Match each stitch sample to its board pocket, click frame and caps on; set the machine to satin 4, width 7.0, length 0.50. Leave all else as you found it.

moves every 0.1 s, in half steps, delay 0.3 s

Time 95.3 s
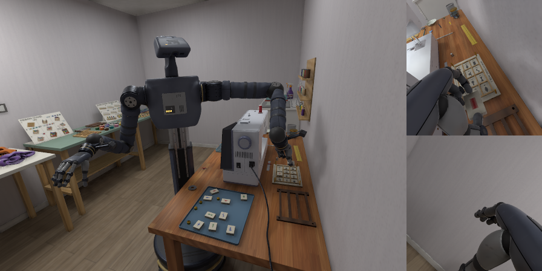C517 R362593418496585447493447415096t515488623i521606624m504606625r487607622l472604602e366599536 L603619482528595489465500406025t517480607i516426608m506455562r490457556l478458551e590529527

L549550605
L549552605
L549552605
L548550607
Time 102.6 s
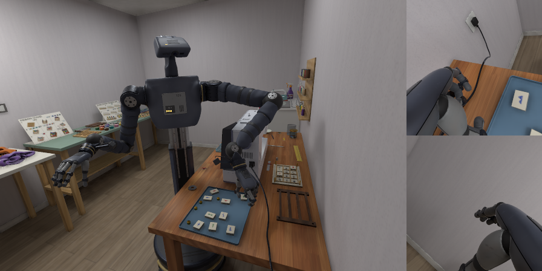C517 R362593418496585447493447415096t515488623i521606624m504606625r487607622l472604602e367599536 L526632423494600498464500593032t516486608i516420609m506457574r490460566l479461560e574537485

L456546476499558497500e476540485
L464566479499548497500e471552486
L478574486499530497500e473564497
L492566495498512499500e480562509
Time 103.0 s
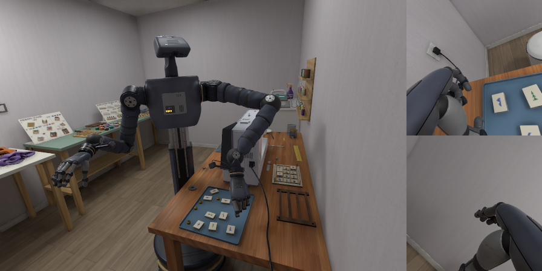C517 R362593418496585447493447415096t515488623i521606624m504606625r487607622l472604602e367599536 L516638417499600500512500599032t516486608i516420609m506457574r490460566l479461560e570543481

L500542500
hold
hold
hold
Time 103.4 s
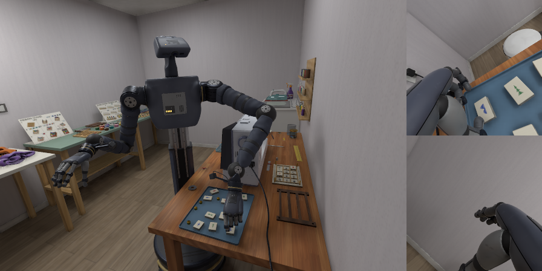C517 R362594418496585447493447415096t515488623i521606624m504606625r487607622l472604602e367599536 L512651414501600501530499595032t516486608i516420609m506457574r490460566l479461560e565552480

L505514503
L508526505499500502500e500524514
L506528506e497528515
L505520503e497524512
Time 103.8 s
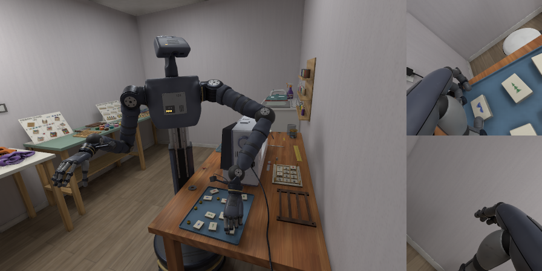C517 R362593418496585447493447415096t515488623i521606624m504606625r487607622l472604602e367599536 L512653414500600500530500595032t516486608i516420609m506457574r490460566l479461560e565555481

L500512500e496514507
L500508500e496508502
Le499504502
L500502500
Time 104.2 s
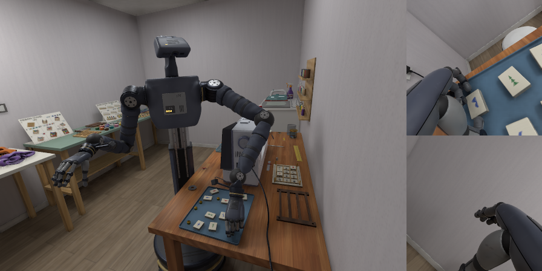C517 R362593418496585447493447415096t515488623i521606624m504606625r487607622l472604602e367599536 L513658415500600500530500595032t516486608i516420609m506457574r490460566l479461560e564559483

hold
hold
Lt500496499i501504499
Lt500495499i501505499
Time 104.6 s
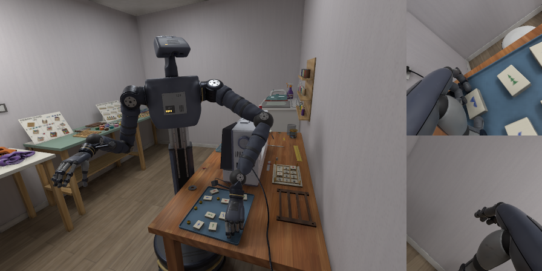C517 R362594418496585447493447415096t515488623i521606624m504606625r487607622l472604602e367599536 L513659415500600500530500595032t516486608i516420609m506457574r490460566l479461560e564560484

hold
Lt501496500i501505500
Lt500498499i500502499
Lt500495499i500505498m500500498r500500498l500499498
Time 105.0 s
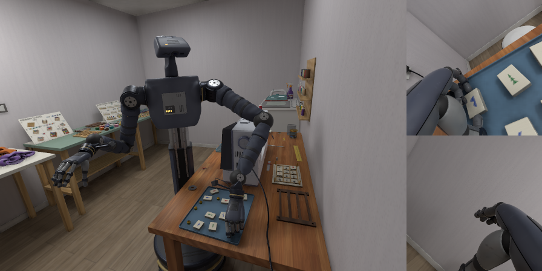C517 R362593418496585447493447415096t515488623i521606624m504606625r487607622l472604602e367599536 L513659415500600500530500595026t516482607i516425608m506457574r490460566l479461560e564560484

Lt500492498i501507497m500500497r500500497l501500497
Lm500500497l501499497
L500496500t501492498i501508498m500500497r500500497l501499497
L500478500m500500497r500500497
L502454501500498500500m500500497l500500498
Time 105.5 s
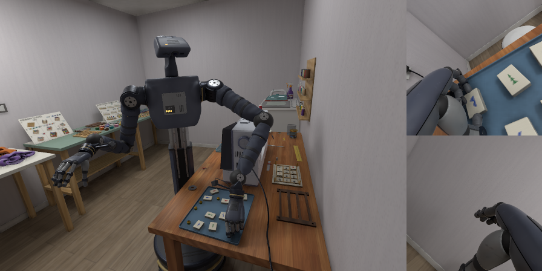C517 R362593418496585447493447415096t515488623i521606624m504606625r487607622l472604602e367599536 L513659415500600500530500595024t516481606i516426607m506457572r490460564l479461558e564560484

L504426500500494500500m500500497r500500497l500500498
L509408501500486500500
L524412504500466500500m500500497r499499497l500499498
L537430505500446500500
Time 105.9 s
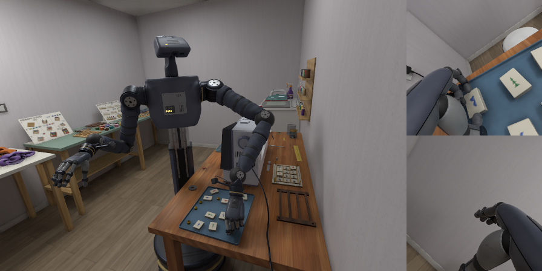C517 R362593418496585447493447415096t515488623i521606624m504606625r487607622l472604602e367599536 L513652415500600500529501596024t516480606i516426607m506457568r491460560l479460555e568555485

L543452507500436500500
L544468505498436499500m500499498r500499499l500499498e507502512
L544476505498434499500e501502503
L546474503498434499500
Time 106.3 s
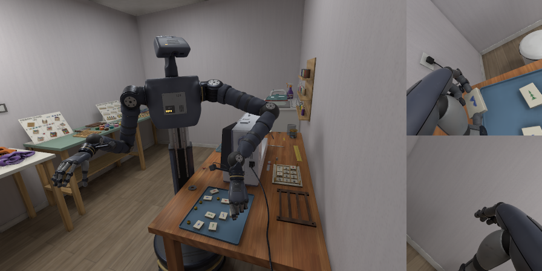C517 R362593418496585447493447415096t515488623i521606624m504606625r487607622l472604602e367599536 L519635416500600499500501600024t516480606i516426607m506457565r490459557l478459552e573550490

L544474505498434499500m500499499r500499499
L544474505499434497500
L543476504499434497500
L543476504499434497500
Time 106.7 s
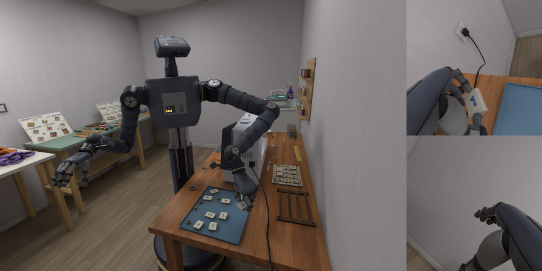C517 R362593418496585447493447415096t515488623i521606624m504606625r487607622l472604602e367599536 L527630417500600497459502591025t516480606i516426607m506456563r490458557l478458551e574551491

L544476505499434497500
L544474505499434497500
L544474505501434498500
L543476504501434498500e484492473
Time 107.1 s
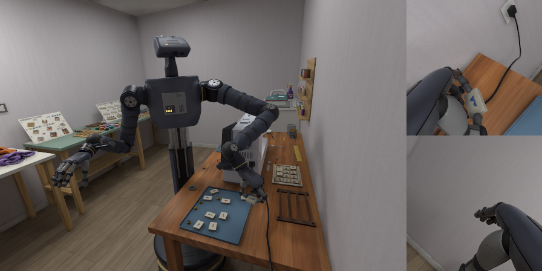C517 R362593418496585447493447415096t515488623i521606624m504606625r487607622l472604602e367599536 L538624418503600497418504557025t516480606i516426607m506455563r490457556l478458551e571552488

L545478508501434498500e489472469
L546476513502434497500e493466474
L550478523502434497500e498466482
L552484534501436498500e505460489
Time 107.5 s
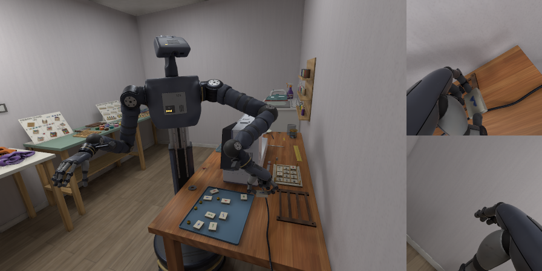C517 R362593418496585447493447415096t515488623i521606624m504606625r487607622l472604602e367599536 L548618420505600499401505512025t516480606i516426607m506455563r490457556l478458551e569550483

L560490548501436498500e515460503
L563496562501436498500e524460515
L564506582501438498500e533464531
L565512599501444498500e541480550
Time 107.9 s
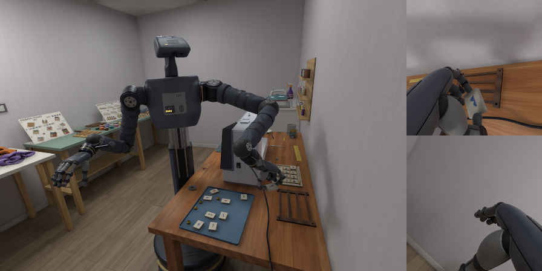C517 R362593418496585447493447415096t515488623i521606624m504606625r487607622l472604602e367599536 L558614426506600502407507465025t516480606i516426607m506455563r490457556l478458551e570542481

L561520608503454499500
L557526611503462499500
L553528610503466499500
L551528609502468501500
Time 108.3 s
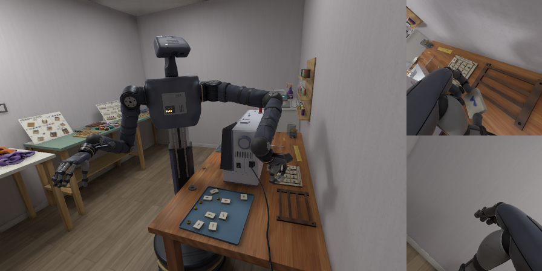C517 R362594418496585447493447415096t515488623i521606624m504606625r487607622l472604602e367599536 L572616444506600505431508428025t516480606i516426607m506455563r490457556l478458551e579537492

L548532610502470501500
L548536610501474498500
L545544607501480498500
L540552604502484501500
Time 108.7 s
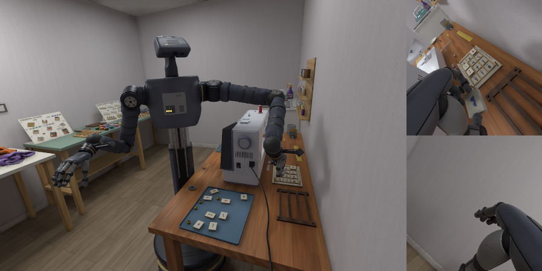C517 R362593418496585447493447415096t515488623i521606624m504606625r487607622l472604602e367599536 L583622468505600507451509413025t516480606i516426607m506455563r490457556l478458551e586536509

L535562601502490501500
L530570598500496500500
L525572587500498500500
L519570574
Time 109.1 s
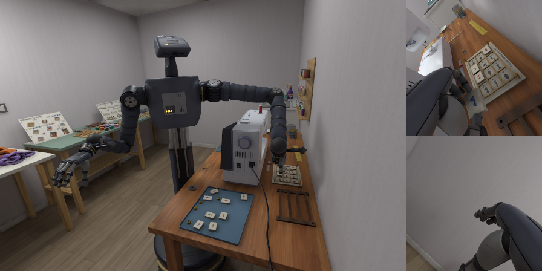C517 R362593418496585447493447415096t515488623i521606624m504606625r487607622l472604602e367599536 L591631488504600509463510408025t516480606i516426607m506455563r490457556l478458551e588536520

L513566546
L504556519
L500532504
hold
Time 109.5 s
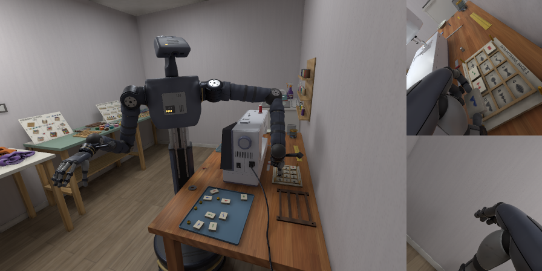C517 R362593418496585447493447415096t515488623i521606624m504606625r487607622l472604602e367599536 L597648509504599509465510407025t516480606i516426607m506455563r490457556l478458551e588539525

hold
hold
hold
L498504499503500509500
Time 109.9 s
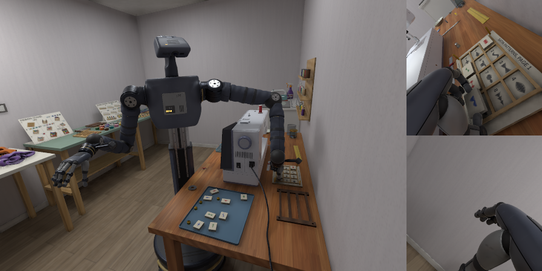C517 R362593418496585447493447415096t515488623i521606624m504606625r487607622l472604602e367599536 L597654510504600509465510407025t516480606i516426607m506455563r490457556l478458551e588542523

L498510499506500516500
L500514500506500513500
L501514498
L502508497
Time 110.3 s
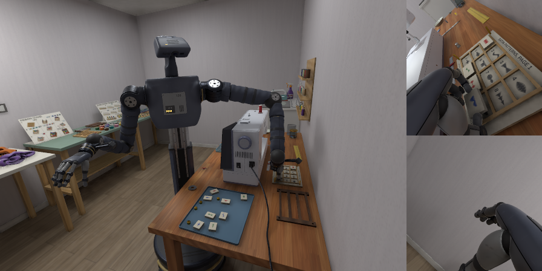C517 R362593418496585447493447415096t515488623i521606624m504606625r487607622l472604602e367599536 L597654510499599511464510407025t516480606i516426607m506455563r490457556l478458551e588542522

L502504494499500497500
L499502494495500490500
L497504498492500483500
L499502502494502487500
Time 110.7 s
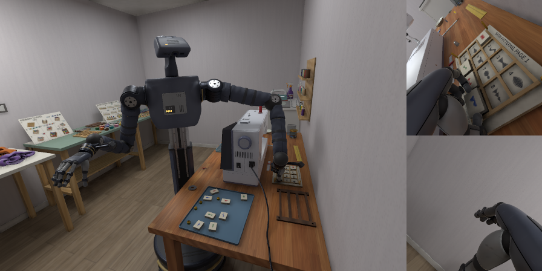C517 R362593418496585447493447415096t515488623i521606624m504606625r487607622l472604602e367599536 L597656509496599513464510407025t516480606i516426607m506455563r490457556l478458551e587544521

hold
L500500500
hold
Lt500494499i501506499
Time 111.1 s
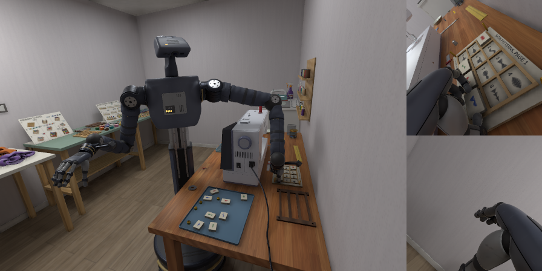C517 R362593418496585447493447415096t515488623i521606624m504606625r487607622l472604602e367599536 L597657509504600509464510407025t516480606i516426607m506455563r490457556l478458551e587544521

Lt500498500i500502500
Lt500501500i500499500
Lt499502500i500498499
Lt499504502i500497500
Li499497501
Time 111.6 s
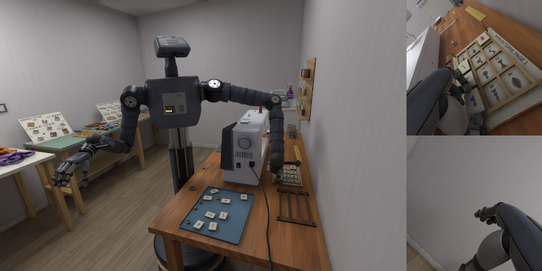C517 R362593418496585447493447415096t515488623i521606624m504606625r487607622l472604602e367599536 L597657509504600509464510407025t516480607i516425608m506455563r490457556l478458551e587544521

Lt500504502i499497501
Lt500504502i499496501
Lt500504502
Li499496501
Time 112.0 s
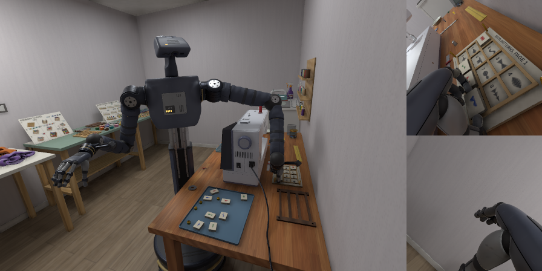C517 R362593418496585447493447415096t515488623i521606624m504606625r487607622l472604602e367599536 L597657509504600509464510407028t516483607i516424607m506455563r490457556l478458551e587544521

L501500503t500504502i499495501
L501480503499500502500
L500456500496498502500t500504501i499495501
L496432481493498503500t500499499
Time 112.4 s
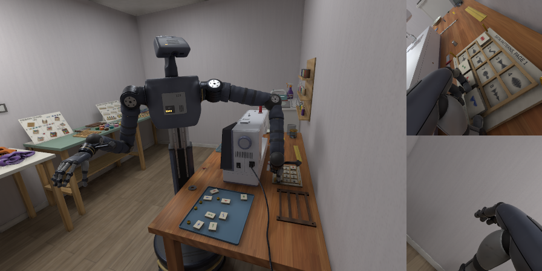C517 R362594418496585447493447415096t515488623i521606624m504606625r487607622l472604602e367599536 L597656508504600509464510407030t515484608i516423608m506455563r490457556l478458551e587544521

L487420454i500500501m500501503r500501502l500501502
L479420425i500502501m500502507r500501504l500501503
L473426402499500502500i500502500m500502507r500503505l501502506
L465434392m500501507r500501506l500501504
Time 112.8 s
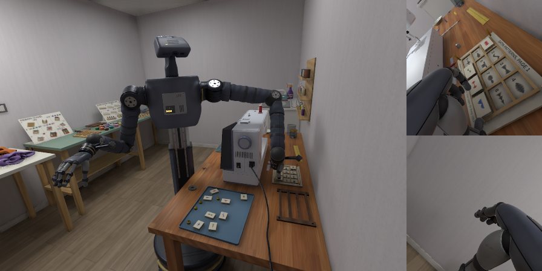C517 R362593418496585447493447415096t515488623i521606624m504606625r487607622l472604602e367599536 L596646506503600505465506407035t515486609i515418609m506455563r490457556l478458551e589536527

L457440394498500499500m500500505e491502440
L444446395498500496500r500499503l500500502
L437450395m500499502r500500502
L430456398499500497500r500500502
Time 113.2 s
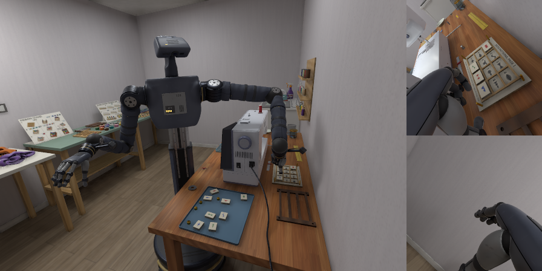C517 R362593418496585447493447415096t515488623i521606624m504606625r487607622l472604602e367599536 L590630486502600504464505407032t515485609i515420609m506457571r490460562l478460556e588536519

L426462400499502494500l501500501
L416472405497502493500
L405484415495500492500l500500501e453504408
L394500429494500491500l500501501e443500404
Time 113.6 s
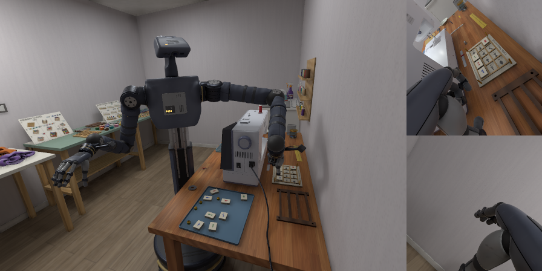C517 R362593418496585447493447415096t515488623i521606624m504606625r487607622l472604602e367599536 L577620464504600503465505407032t515485609i516420609m506456574r490460565l478460558e583538502

L388514442493500488500e435500408
L384532458493500488500e431516420
L383544472491500487500e427530432
L382552483491502487500e420540439
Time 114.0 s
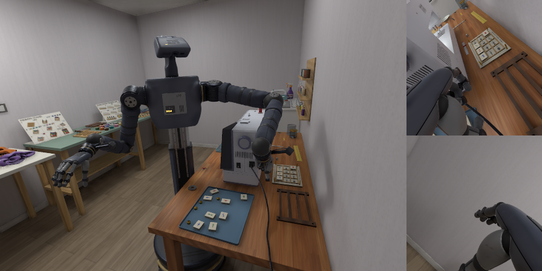C517 R362593418495585447493447415096t515488623i521606624m504606625r487607622l472604602e367599536 L559618448510600501464504407032t515485609i516420609m506456574r490459566l478460559e575539487

L383554486491502487500
L382556488491502487500
L386560488492502490500
L408572491494500491500
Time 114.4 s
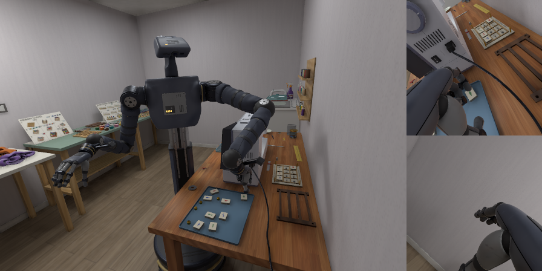C517 R362593418496585447493447415096t515488623i521606624m504606625r487607622l472604602e367599536 L534626440520598495464503407032t515485609i516420609m506456574r490459566l479461559e559545471

L436584492494500494500
L466580497
L488564500
L500536500
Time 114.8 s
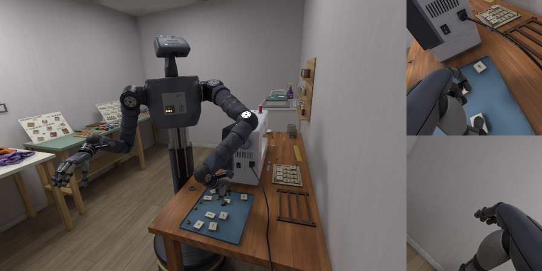C517 R362594418496585447493447415096t515488623i521606624m504606625r487607622l472604602e367599536 L510642437529595490464501407032t515485609i516420609m506456574r490459566l479461559e533559462

hold
hold
hold
L500514500
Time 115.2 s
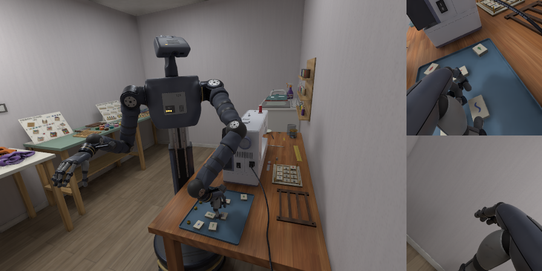C517 R362593418496585447493447415096t515488623i521606624m504606625r487607622l472604602e367599536 L507653437529595489464500407032t515485609i516420609m506456574r490459566l479461559e527564463

L501528498
L500530500
L500520500
L499510502
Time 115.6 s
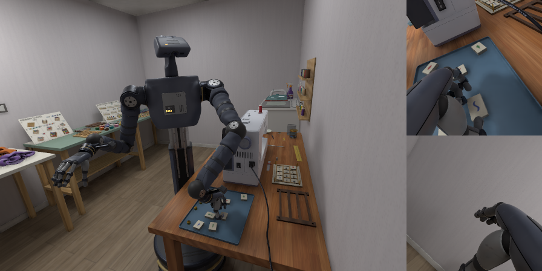C517 R362593418496585447493447415096t515488623i521606624m504606625r487607622l472604602e367599536 L507655437529595489464500407032t515485609i516420609m506456574r490459566l479461559e527564463

L502504501
hold
hold
Lt501497498i501504499
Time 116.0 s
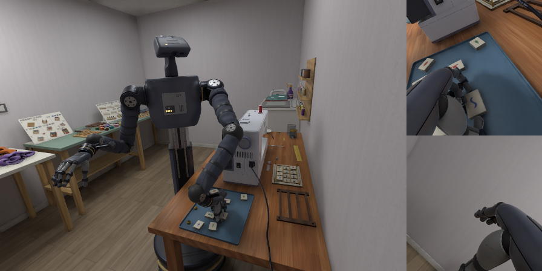C517 R362593418496585447493447415096t515488623i521606624m504606625r487607622l472604602e367599536 L507659437529595489464500407032t515485609i516420609m506456574r490459566l479461559e524567464

Lt501496498i501505499
Lt501496498
Lt501495499i501505499
Lt500497499i500503499m500500499
Lt500495499i501506498m500500497r500500497l500499498
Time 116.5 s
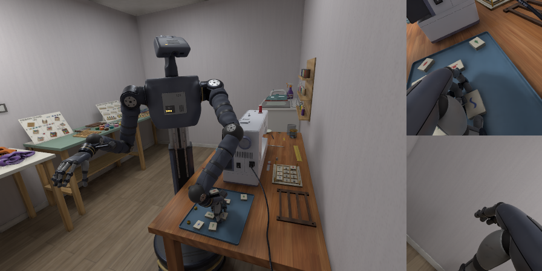C517 R362593418496585447493447415096t515488623i521606624m504606625r487607622l472604602e367599536 L507659437529595489464500407027t516482607i516424608m506456574r490459566l479461559e524567464

L500496500t500492498i501508497l501500497
L500478500m500500497r500500497l501499497
L500456500t501492498m500500497r500500497l501499498
L507430500m500500497r500500497l501500498
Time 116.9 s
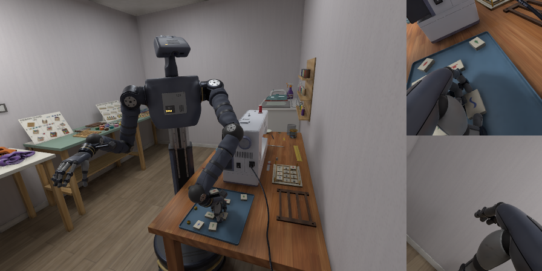C517 R362593418496585447493447415096t515488623i521606624m504606625r487607622l472604602e367599536 L507659437529595489464500407025t516481606i517426607m506456572r490459564l478461558e524567464

L519412503m500500497r500500497l500500498
L549410505501500498500m500500497r500500497l500500498
L577418509504498498500
L597430512m500500497r500499497l500499498
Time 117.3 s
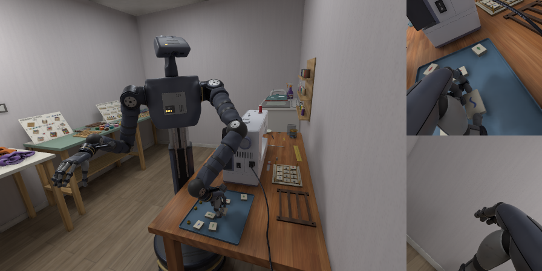C517 R362594418496585447493447415096t515488623i521606624m504606625r487607622l472604602e367599536 L508647437529595489463500407024t517480606i516426607m506456569r490460561l479460555e533559462

L606440513504498498500e580432520
L610446514507498497500e574434526
L610448514m500499498r499499499l500499499e572446537
L611454519504498498500
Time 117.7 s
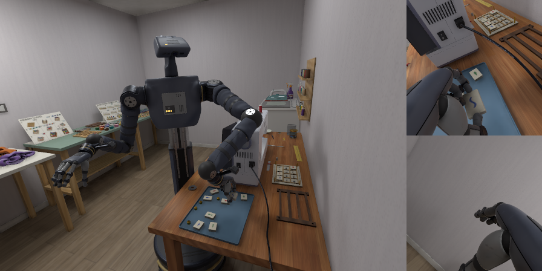C517 R362593418496585447493447415096t515488623i521606624m504606625r487607622l472604602e367599536 L522632439529595490464501407024t517480606i516426607m506456566r490459558l479460553e547550465

L612460525504498498500
L615472536504498498500
L612482544504498498500
L608496553
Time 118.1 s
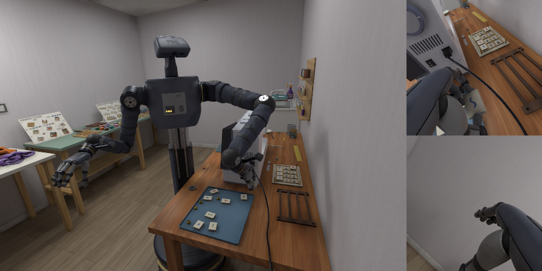C517 R362593418496585447493447415096t515488623i521606624m504606625r487607622l472604602e366599536 L546621442530595493465504406025t517480606i516426607m506455563r490458556l478458551e563538473

L604508560503498499500
L599520568
L593530574501500498500
L588534578
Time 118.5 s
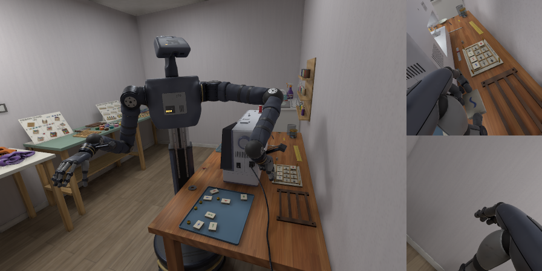C517 R362593418496585447493447415096t515488623i521606624m504606625r487607622l472604602e366599536 L573618453531595496466507406025t517480606i516426607m506455563r490458556l478458551e579533491

L583536582501500498500
L577536588
L573536590
L568538594
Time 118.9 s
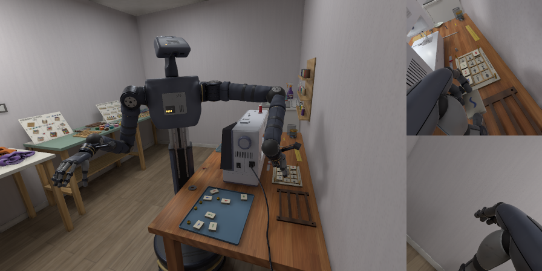C517 R362593418496585447493447415096t515488623i521606624m504606625r487607622l472604602e366599536 L590623467532595497467508406025t517480606i516426607m506455563r490458556l478458551e585533503

L563538598501498498500
L556538601
L554540601500500500500
L552540605
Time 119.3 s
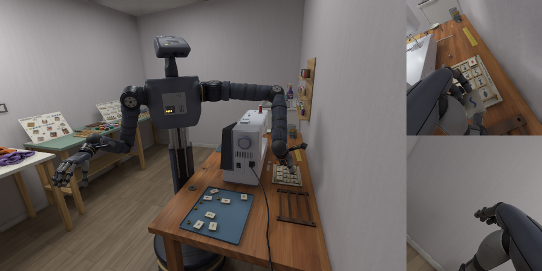C517 R362593418496585447493447415096t515488623i521606624m504606625r487607622l472604602e366599536 L607632489532595497467508406025t517480606i516426607m506455563r490458556l478458551e589533521

L550538604
L545540596
L538544582e497512515
L523548553
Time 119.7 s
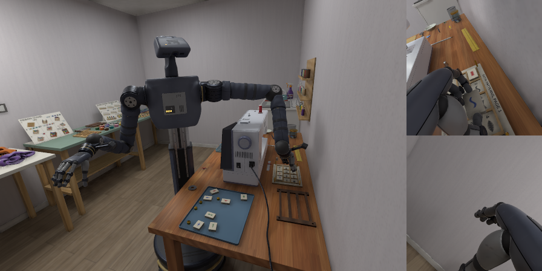C517 R362593418496585447493447415096t515488623i521606624m504606625r487607622l472604602e366599536 L618640509532595498467509406025t517480606i516426607m506455563r490458556l478458551e590532529

L510548525
L502530504
hold
hold
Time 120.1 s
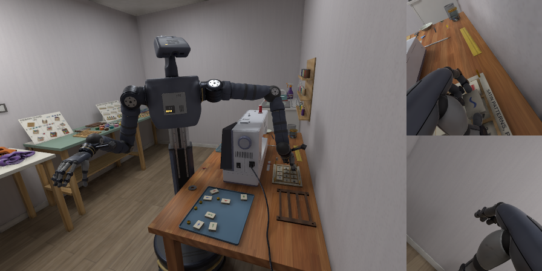C517 R362593418496585447493447415096t515488623i521606624m504606625r487607622l472604602e367599536 L626649526532595498467509406025t517480606i516426607m506455563r490458556l478458551e590535532

hold
L500504500495504490500
L502510501490508482500
L499512502493506486500
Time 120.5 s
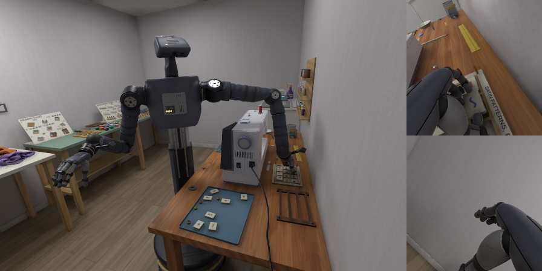C517 R362593418496585447493447415096t515488623i521606624m504606625r487607622l472604602e367599536 L626653526532595498467509406025t517480606i516426607m506455563r490458556l478458551e589538530

L497512501
L497508498
L494504498501500503500
L497504498505500510500
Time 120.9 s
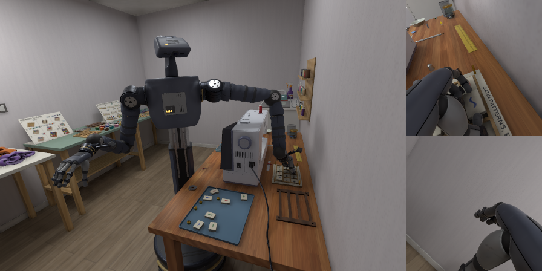C517 R362593418496585447493447415096t515488623i521606624m504606625r487607622l472604602e367599536 L626655526540591492464508407025t517480606i516426607m506455563r490458556l478458551e589540528

L499502497506498516500
L499502497504498512500
L501500498501500506500
Lt499492498i501508498r500499499
